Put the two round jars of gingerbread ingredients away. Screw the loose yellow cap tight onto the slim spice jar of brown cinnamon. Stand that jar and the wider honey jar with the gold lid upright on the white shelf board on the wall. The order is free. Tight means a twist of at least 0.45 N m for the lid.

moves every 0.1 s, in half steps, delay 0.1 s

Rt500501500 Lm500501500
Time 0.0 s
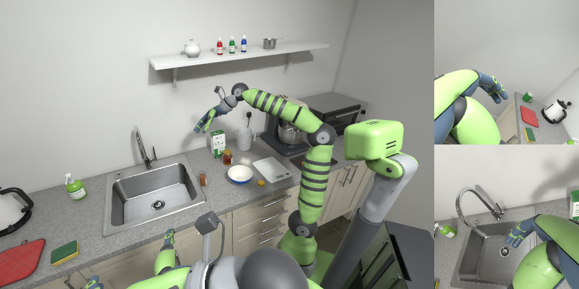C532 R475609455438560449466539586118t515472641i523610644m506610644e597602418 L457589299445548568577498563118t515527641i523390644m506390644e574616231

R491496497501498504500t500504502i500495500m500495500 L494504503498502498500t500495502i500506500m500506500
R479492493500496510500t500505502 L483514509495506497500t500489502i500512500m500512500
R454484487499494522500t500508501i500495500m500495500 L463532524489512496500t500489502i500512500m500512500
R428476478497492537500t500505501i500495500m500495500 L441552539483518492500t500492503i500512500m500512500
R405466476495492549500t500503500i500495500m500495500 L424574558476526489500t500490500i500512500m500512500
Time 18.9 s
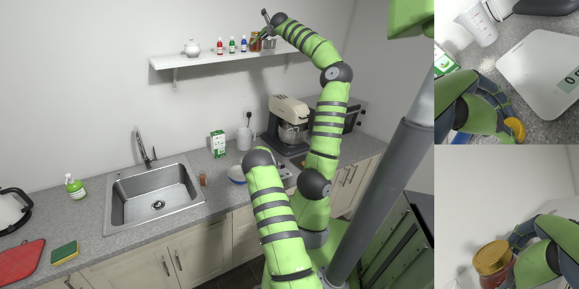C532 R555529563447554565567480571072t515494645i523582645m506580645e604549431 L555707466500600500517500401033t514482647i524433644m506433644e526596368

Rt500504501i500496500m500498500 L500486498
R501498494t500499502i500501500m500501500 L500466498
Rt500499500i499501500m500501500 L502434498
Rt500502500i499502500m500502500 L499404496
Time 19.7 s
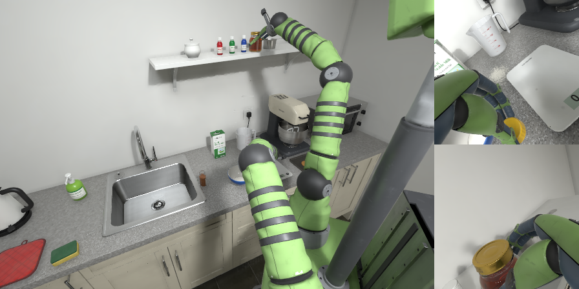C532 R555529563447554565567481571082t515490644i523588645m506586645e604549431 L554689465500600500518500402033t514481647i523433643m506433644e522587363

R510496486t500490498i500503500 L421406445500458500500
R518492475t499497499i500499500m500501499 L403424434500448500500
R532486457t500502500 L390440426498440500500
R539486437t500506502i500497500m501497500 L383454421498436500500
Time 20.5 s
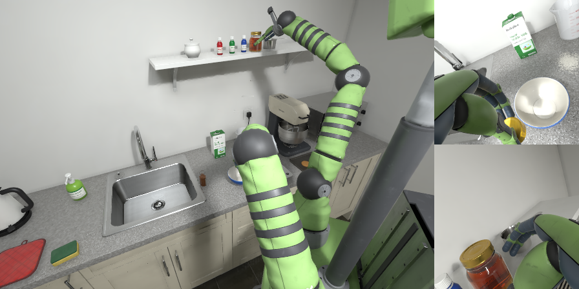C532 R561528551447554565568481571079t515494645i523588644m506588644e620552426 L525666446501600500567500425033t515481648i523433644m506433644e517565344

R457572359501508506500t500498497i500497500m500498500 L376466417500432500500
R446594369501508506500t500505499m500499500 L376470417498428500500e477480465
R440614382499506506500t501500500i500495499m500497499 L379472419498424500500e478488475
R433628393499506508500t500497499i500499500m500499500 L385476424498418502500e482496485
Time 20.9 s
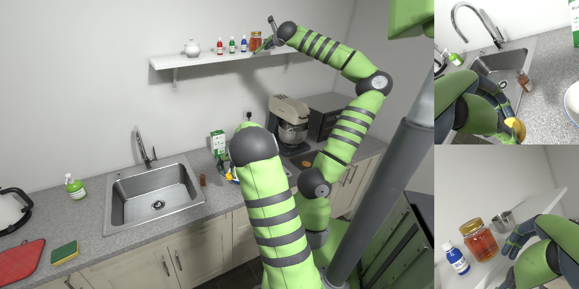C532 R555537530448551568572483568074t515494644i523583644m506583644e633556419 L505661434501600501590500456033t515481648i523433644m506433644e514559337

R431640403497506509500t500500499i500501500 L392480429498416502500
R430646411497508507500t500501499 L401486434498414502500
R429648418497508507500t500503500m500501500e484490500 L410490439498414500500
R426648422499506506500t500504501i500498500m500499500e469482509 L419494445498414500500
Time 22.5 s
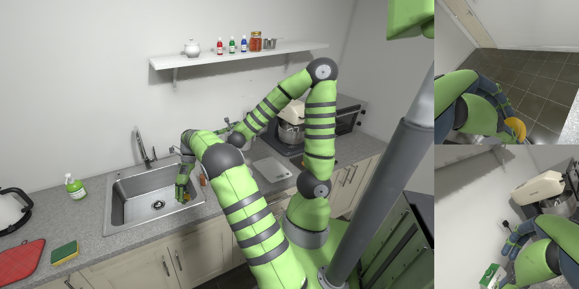C532 R503627481447543573579495561067t515500645i523582644m506582644e581543421 L456660402500600500515500599033t515481648i523433644m506433644e497575345

R438640410499498506500e289542457 L463504471500440500500e500530526
R444642411499498508500e294560450 L475500482500458500500
R451644414 L486498488
R460644423501500506500 L493498493500490500500
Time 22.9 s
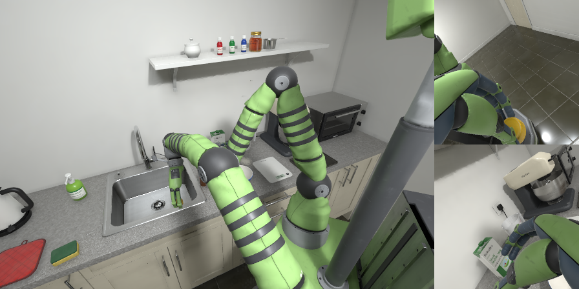C532 R492649467445540573579498561067t515500645i523582644m506582644e547548416 L449661398500600500479500598033t514482647i523433643m506433644e496580349

R472644435501500506500
R480642448
R481638466499498504500
R477626481
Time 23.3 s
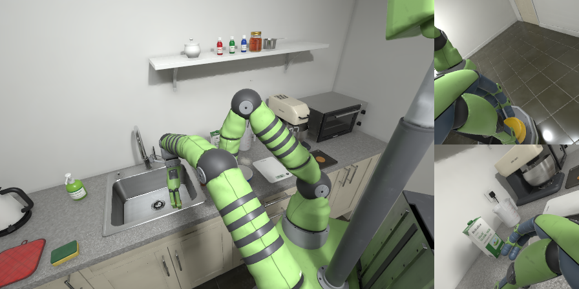C532 R486673457444538573579500561067t515500645i523582644m506582644e519564408 L448661397500600500474500597033t514482647i523433643m506433644e495580349

R476598491498498502500 Lt506461496
R483568496
R490538498
hold
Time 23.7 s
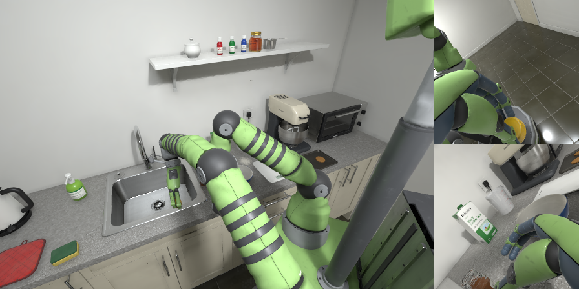C532 R482690455443537573579501562067t515500645i523582644m506582644e504580406 L448661397500600500474500597033t515481647i523433644m506433644e495580349

hold
hold
R502498498
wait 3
R502498500
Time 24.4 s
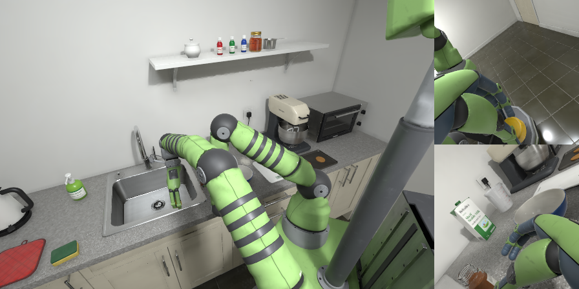C532 R482693455442538572579502562067t515500645i523582644m506582644e503582406 L448661397500600500475500597033t516481647i523433644m506433644e495580349

hold
Lt504462497
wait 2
R497500507
R489506518
R475516536
R463524552
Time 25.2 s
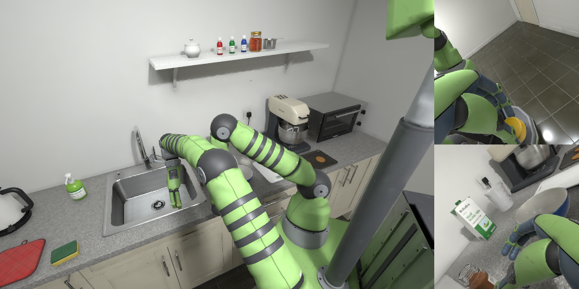C532 R481693456442538572579502562067t515500645i523582644m506582644e503582407 L448661397500600500475500597033t516481647i523433644m506433644e495580349

R453530566500500502500
R446532571
R445532567
R446530559
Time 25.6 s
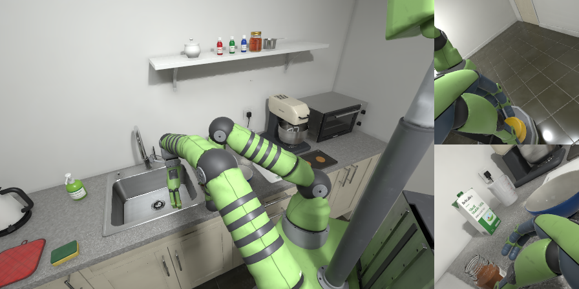C532 R473698467442537573579502562067t515500645i523582644m506582644e501587411 L448661397500600500475500597033t516481647i523433644m506433644e495580349

R449526548
R451522540
R462516528
R472510516t500503500i500497500m500497500
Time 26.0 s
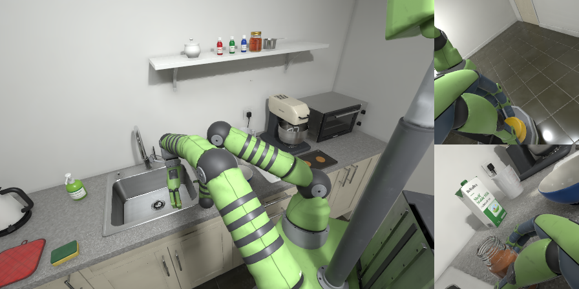C532 R465703475442537573579502562067t515500645i523582644m506582644e499593415 L448661397500600500475500597033t516481647i523433644m506433644e495580349

R483504507t500505501i500495500m500495500
R490500500t499505501m500495500
Rt499505500i500495500m500495500
R497498494t500504500i500495500m500495500
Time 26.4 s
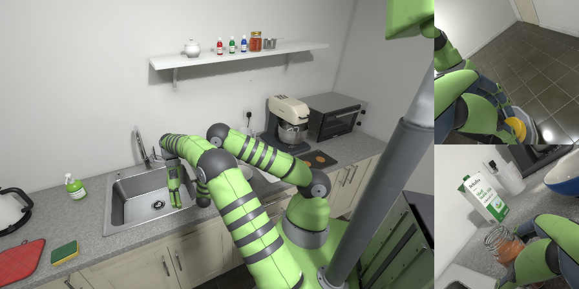C532 R461704477442537573579502562057t515505646i523578644m506577644e498595415 L448661397500600500475500597033t516481647i523433644m506433644e495580349

R495498495t500504500i500495500m500495500
R495498495t500505500i500495500m500495500
R497498494t500505500i500495500m500495500
Rt500505500i500495500m500495500
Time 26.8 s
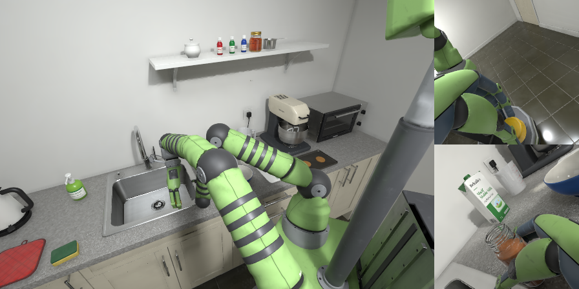C532 R461704476442537572579502562044t515512646i523571644m506571644e498595415 L448661397500600500475500597033t516481647i523433644m506433644e495580349

Rt500505500i500495500m500495500
Rt500505500i500495500m500495500
Rt500505500i500495500m500495500
Rt500499500i500495500m500495500
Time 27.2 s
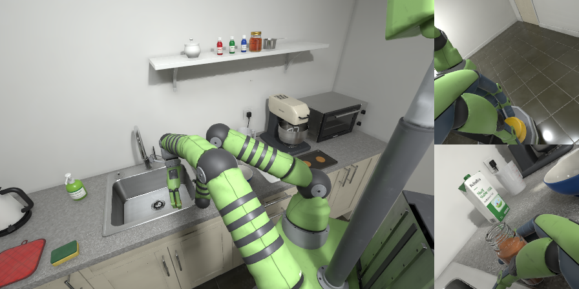C532 R460704476442537572579502562031t515519647i523565644m506564644e497595415 L448661397500600500475500597033t516481647i523433644m506433644e495580349

Ri500501500m500495500
Rm500495500
Rm500495500
Rm500495500
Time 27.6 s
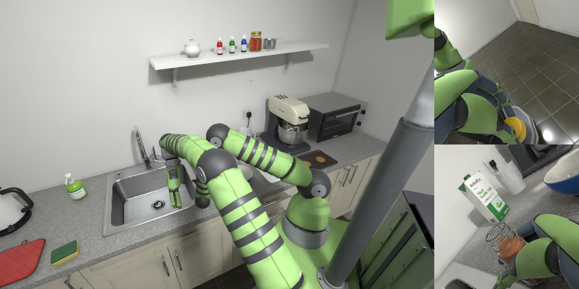C532 R461704476442537572579502562029t515517647i523565644m506558644e497595415 L448661397500600500475500597033t516481647i523433644m506433644e495580349

Rm500495500
Rt500508501i500496499m500498499
Rt501524500i498486496m500495497
Rt502539497i497479492m499491494
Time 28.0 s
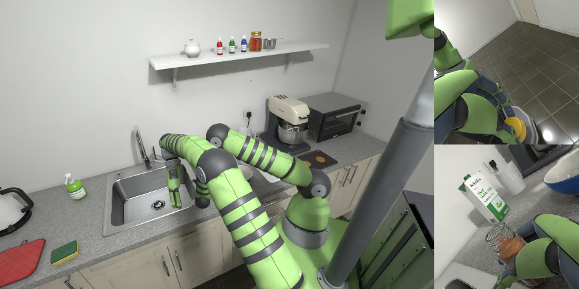C532 R461704476442537572579502562024t515521647i523563643m506555644e497595415 L448661397500600500475500597033t516481647i523433644m506433644e495580349

Rt502539495i497479492m499488494
Rt502534495i498482493
Rt503531494
Rm500489495 Lt503462497i497524492
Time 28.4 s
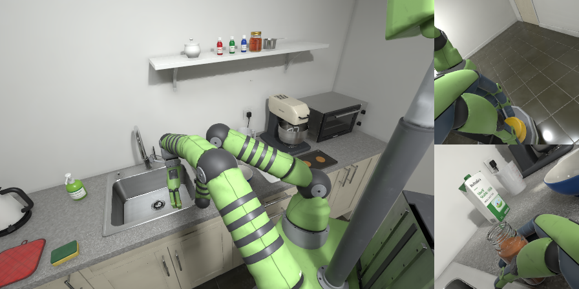C532 R460704476442537572579502562008t514532648i522558640m505553641e497595415 L448661397500600500474500597033t516481647i523433644m506433644e495580349

R502492498i498485495
R503480495
R505458491
R506430487
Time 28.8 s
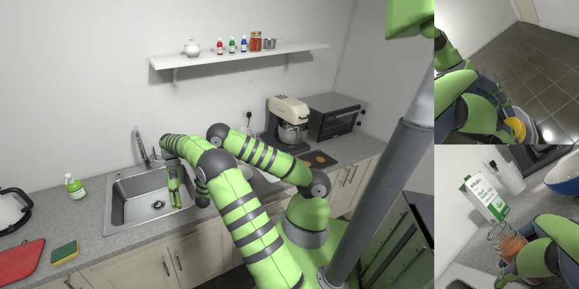C532 R461703476442537572579502562009t514531648i521558639m506553641e498595415 L448661397500600500475500597033t514481647i524433644m506433644e495580349

R505408481500498500500i499485496m500490496
R500394476500494500500
R493396467500484500500
R481408456500468500500
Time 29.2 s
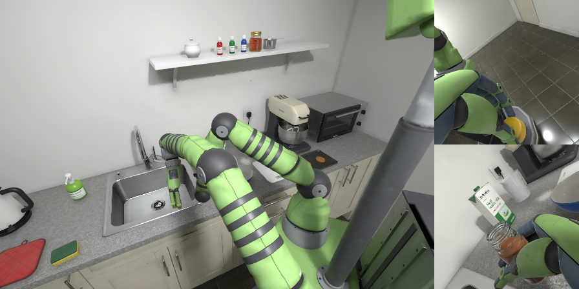C532 R461689473441537571577502563009t514531648i522558640m506553641e503584414 L448661397500600500474500597033t514481647i524433644m506433644e495580349

R474430449502456500500
R472454446502446500500
R474474445502442500500
R476488445500440500500
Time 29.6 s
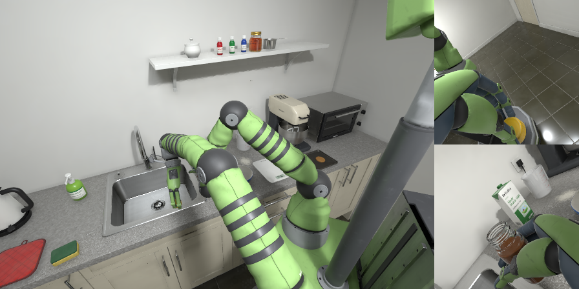C532 R456679465426537556560502580009t514531648i522558640m506553641e512572411 L448661397500600500475500597033t514481647i524433644m506433644e495580349

R480494446500440500500i498485496m499490497 Lt505463498
R482498448500440500500
R482498448500440500500
R484498450500440500500
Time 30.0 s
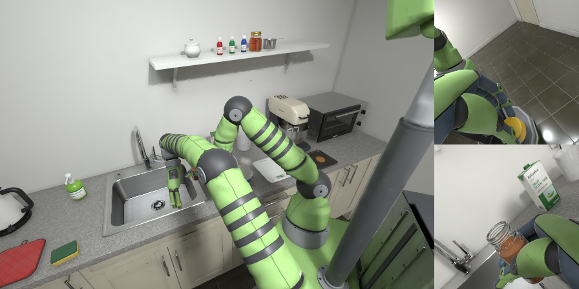C532 R451678455412537529531502595010t514531648i522559640m506553642e515569413 L448661397500600500475500597033t515481647i524433644m506433644e495580349

R486498449500440500500
R491498451500438500500
R492498449500438500500 Lt505462497
R493498451500438500500
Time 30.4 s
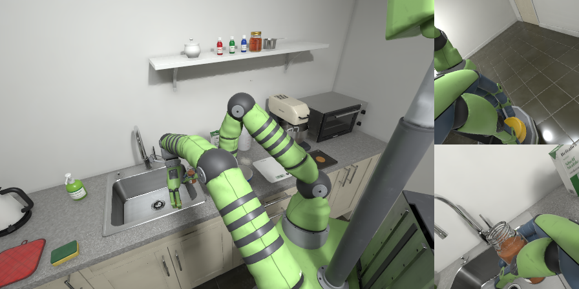C532 R448678446407537498499502600010t514531648i522559641m506553642e519568418 L448661397500600500475500597033t515481647i524433644m506433644e495580349

R492496449500440500500
R490496449500440500500
R492496447500440500500
R494498444500438500500
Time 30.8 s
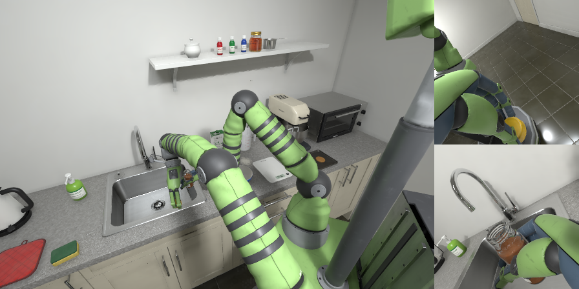C532 R447678436413537468466502594010t514531648i522559641m506553642e523568425 L448661397500600500475500597033t516481647i524433644m506433644e495580349

R497500438500438500500
R502502431500438500500i499485496m500491496e504512524
R504506420500440500500
R505514412500442500500
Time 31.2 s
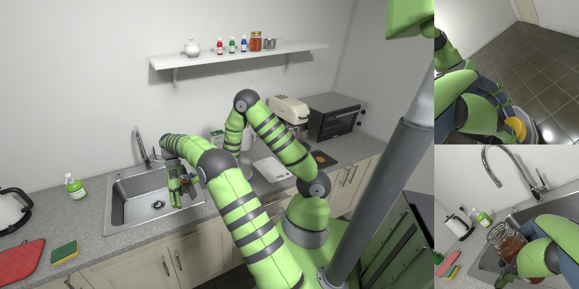C532 R447678424428537441437502578010t514531648i522559641m506553642e525569430 L448661397500600500475500597033t516481647i524433644m506433644e495580349

R504522406500446500500
R504528404502450500500
R506534404500456500500e458534490
R506538404500462500500
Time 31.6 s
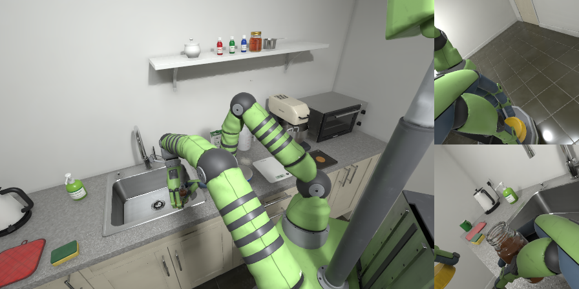C532 R449682409449537422417502556010t514531648i523559641m506553642e522572431 L448661397500600500475500597033t516481647i524433644m506433644e495580349

R504540406500466500500t505530494i498486497m499491497
R503540411500468500500
R501536423500474500500
R501530439500480500500
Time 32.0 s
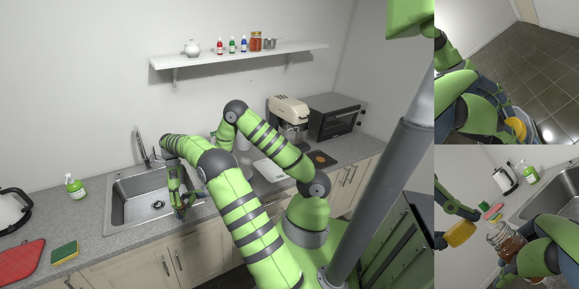C532 R450689394465537414408502539011t514531648i522560642m506554642e515578429 L448661397500600500475500597033t516481647i524433644m506433644e495580349

R502518459502486500500
R501508478
hold
hold
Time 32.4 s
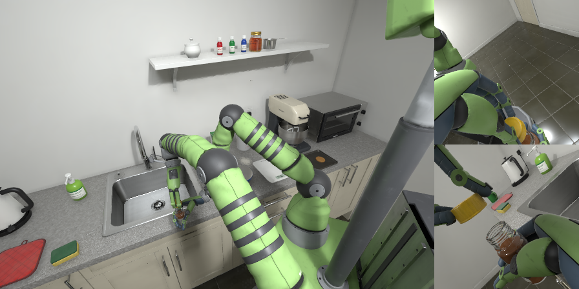C532 R451692388471537412405502532012t514530648i522560642m506554642e511582428 L448661397500600500475500597033t516481647i524433644m506433644e495580349

hold
L502506498502500502500
L502514498507500503500
Rm500492498 L502526498509500503500
L501532496511500504500
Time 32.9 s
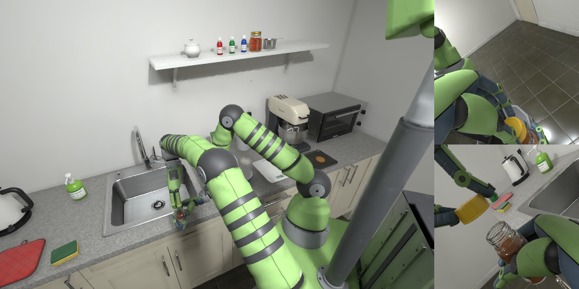C532 R451692388472537412405502531012t514530648i522560642m506554642e511582427 L448663397499600501474499597033t516481647i524433644m506433644e496580349

L502534498511500504500
L502530498511500504500
L502524498507506503500
L502520498504512501500
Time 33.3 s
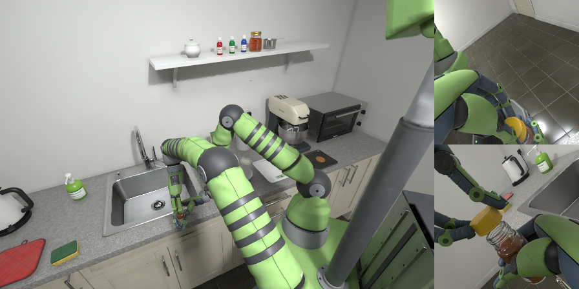C532 R451692388472537412405502532012t514531648i522561642m506554643e511582427 L448668398497600507475493596033t516481647i524433644m506433644e496578347

L501518496502524500500
L501516496500534500500
R502498498500500502500 L503516495500548500500
L504516497500560500500
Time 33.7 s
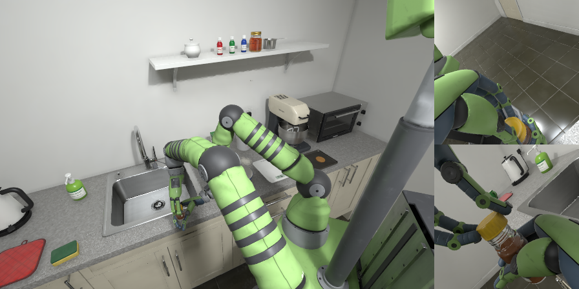C532 R451693388472537412405503532012t514531648i522560642m506554643e511582427 L448670398498600508488492599033t517481647i524433644m506434643e497577347

L504516497500574500500
Rt505531494i499486496 L502514498500586502500
L501508496500604502500t502463496i496524491m500512496
R502496498 L501502496500620502500
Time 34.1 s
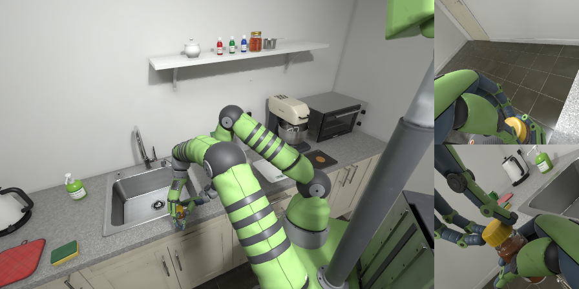C532 R451692388471536411405502532011t514532648i522561642m506554643e511583428 L448673398501600508528492596033t517481647i524433644m506433643e500573345

L503502495500634500500e513438437
L503502495500640500500
L503502493500642502500
L503502493500642502500
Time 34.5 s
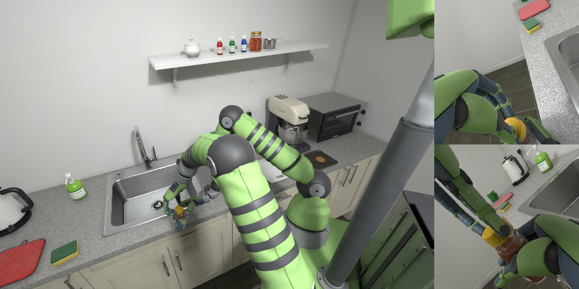C532 R451692388472536411405503531011t514532648i522561641m506554643e511583428 L449673397507600506584491554033t516481647i523433644m505433644e503563337

L503502495500642502500
L503502495500640502500
L501502496500634500500
L503502493502630500500
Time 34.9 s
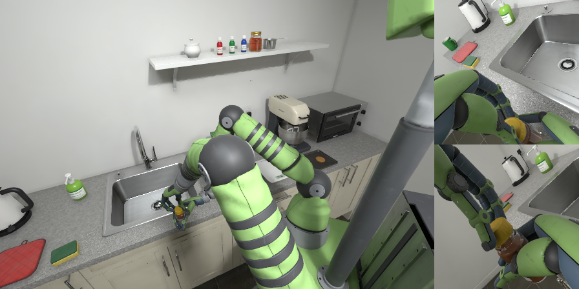C532 R451692388471536411405502532011t514532648i522561641m506555643e511583428 L449673397509600499598491480033t516481647i523433644m505433644e500556323

L501502494502618500500
L501502494502604500500
L501504496502594500500t502464497
L499504496502588500500
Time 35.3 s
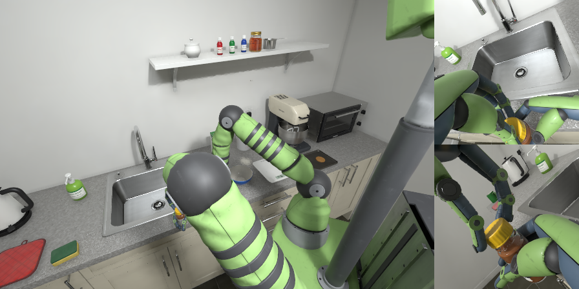C532 R451692387471536411405502532011t513532648i523561641m506554643e511583428 L449673396506600494566491426032t516480647i523433644m505433644e489556310

L499502496502586498500
L499502496502584498500
L499502496502586498500
L499502496502592498500e374636430
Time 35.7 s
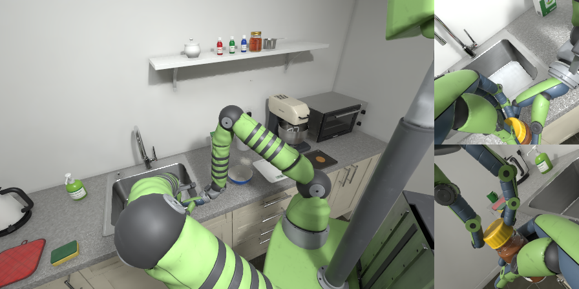C532 R451692387471536411405502532011t513532648i523561641m506555643e511583428 L448673396502600492525491404032t514480647i523433644m505433644e471565297

L497502496500600498500
L497502496499610496500
L497502496499620496500
Rt506531494i498485497m499490495 L499502496499628496500
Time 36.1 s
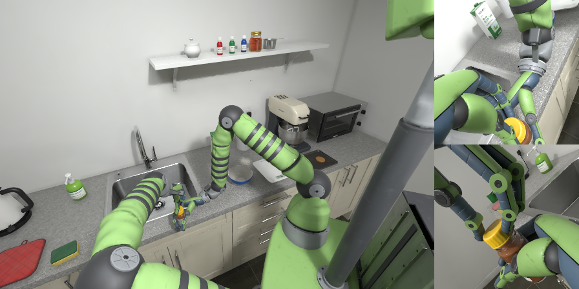C532 R450692387471536411405502532011t513532648i523561641m506555643e511583428 L448673396497600491471491405032t514480646i523433644m505433644e453585288

L500504498499634496500
L500504498499638496500
Ri499483496m500492497 L502504500500642498500e494590610
L502504500498622498500
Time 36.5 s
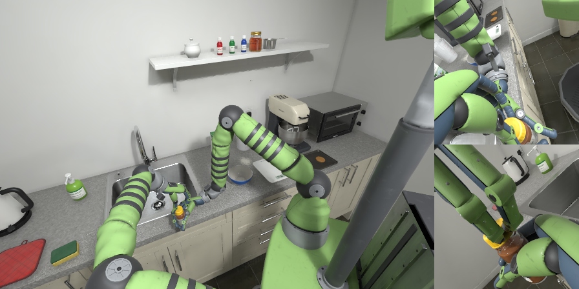C532 R450692387471536411405502532011t514532648i522562642m505554642e511583428 L447673396493600495415491448032t514480647i523433644m505433644e445605295

L502504498498582498500
hold
hold
hold
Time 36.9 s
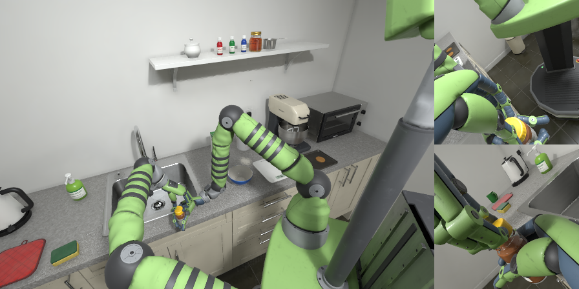C532 R451692387471536411405502532011t515531648i523562642m506554642e511583428 L447673397492600499401492490032t517481647i523433644m505434643e445613306

hold
L502504498498526500500
L502504498498548500500
L504504497498566500500t499464497
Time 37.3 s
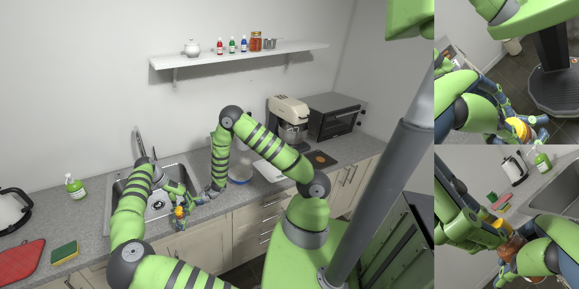C532 R450692387471536412405502532011t515531648i523562642m506554642e511583428 L447673397492600499400492496032t518481647i523433644m505434643e446613308

L504504497498568500500
L503504495498552500500
Ri498484496m500493498 Lt495463497
hold
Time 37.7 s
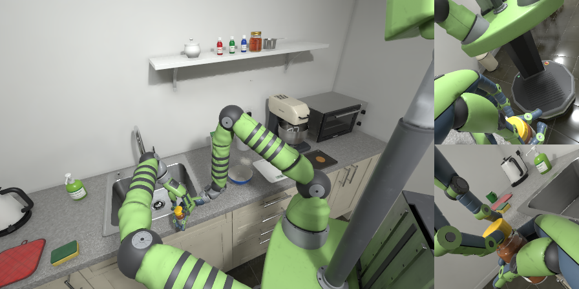C532 R451692387470536412406502533011t516531648i522562642m506553642e511582428 L447673397491600502404491527032t521481647i522433644m505436643e448614315

L501504496496508499500
Lt493463497m502509497
hold
Lt492463497
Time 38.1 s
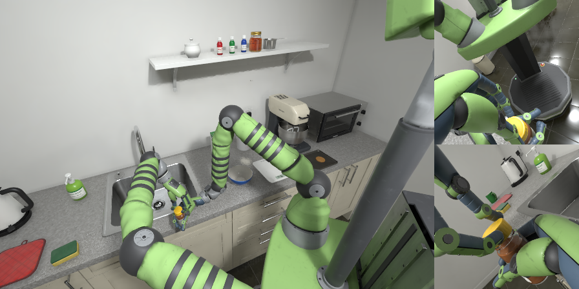C532 R450692387470536412406502533011t516531648i522562642m506553643e511582428 L447673397492600502405492530032t520481647i522433644m505436643e449614316

Rt502531494m500494498
L501504494498510500500t492463497
L501504494498522500500
L501504496498528500500
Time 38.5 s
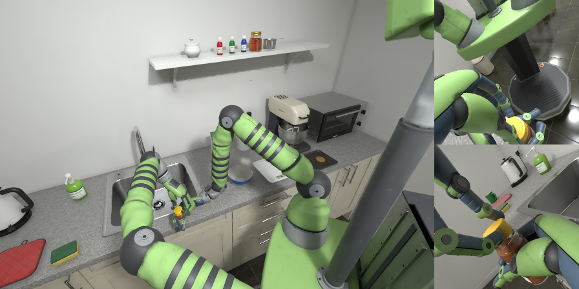C532 R450692387470536412406502533010t516532648i522562642m506553643e511582428 L447673397492600502406491532032t517481647i522433644m505435643e449614317

Lt493464497
hold
Rt501531494i500485497
Lt504462496i497528490m500511497
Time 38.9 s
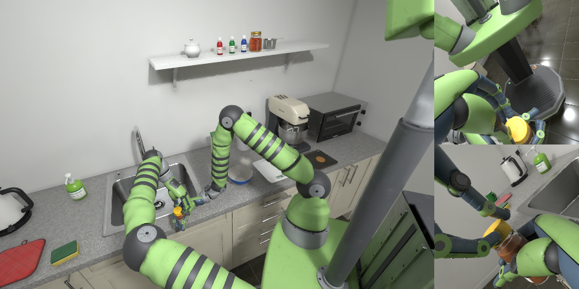C532 R450692387471536412406503533010t515533648i522562642m506552643e511582428 L447673398492600503409491541024t506475646i523434644m506438643e450614319

Lt509464495i497530489m500512497
Lt511473497i497523492m499509497
L497500496500494500500t503502501i499504499m500498500
Rt502528493i498481495m500496499 L496496499500486502500t497515501i500492501m500495500
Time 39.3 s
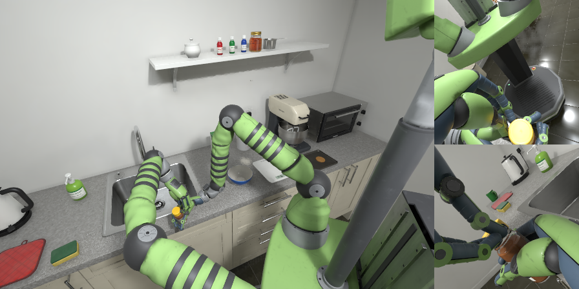C532 R450692388472537411405504531007t515536648i523564643m506552643e511582427 L448674398492600502410492542000t505456644i523442643m506444642e450614319

L496496499500480502500t497516501i500492501m500495500
L495496497500480502500t498516501i500493501m500495501
Lt499514501i500495500m500496500
L499498496500486500500t502513501i500494500m500494501
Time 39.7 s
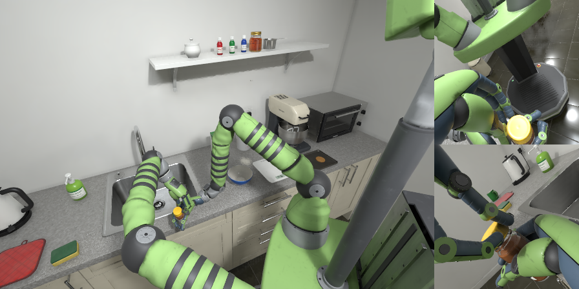C532 R450692387472537411405503531008t512535648i523563642m506553643e511582427 L448673398491600502406491534020t502470645i523432644m506438642e449614318

Rt505529494i498484497m499494498 L499500494500464500500t508520500i500488499m500488501
L499500494500434500500t510518500i500487500m500489502
L500500490500410500500t508511500i500494500m500494501
L500498490500404500500t505504500i500502501
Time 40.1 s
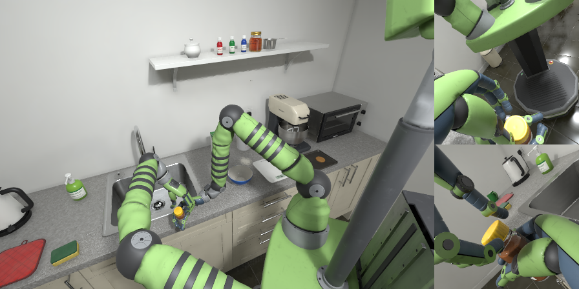C532 R450692388471537412405502532008t512535648i524563643m506553643e511582428 L447674397491600500401491512053t511491646i523419644m507426644e448613314

Rt507529494i497483496 L503500491500426498500i500505500
Li500505500
Lt501500500i500504500
hold
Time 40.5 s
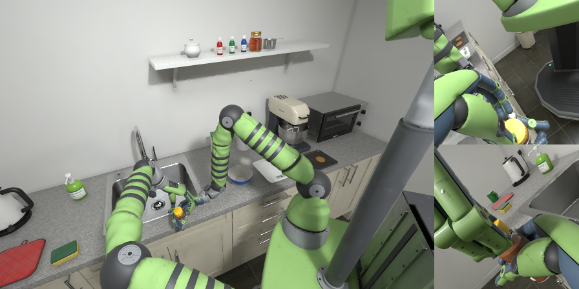C532 R451692387471537412405502532008t514536648i522563643m505553643e511582428 L447674396492600496404491475053t514493646i523424644m507426644e446609304

hold
hold
L499496494
L497496492t500498500i500503500m500503500
Lt500496500i500505500m500505500
